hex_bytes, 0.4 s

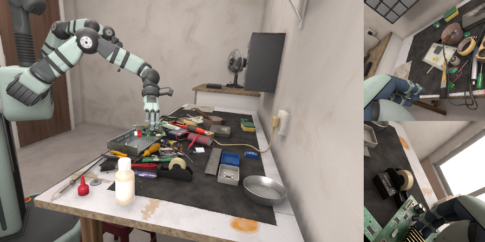R -90 224 686, -2 100 -6, 21 -5 -98, 20, tips 12 23 104, 19 55 105, 5 55 105, -9 36 47. L -289 43 1105, 0 100 0, -87 0 -49, 81, tips 13 10 103, 18 -89 104, 3 -89 105, -11 -90 102. Camera 343, 2 27 96, 100 -6 0

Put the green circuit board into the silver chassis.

6CF4FF80681F7BDB8EF15800800800800800800800800800800800800800800800800800800000800800800800800800800800800800800800
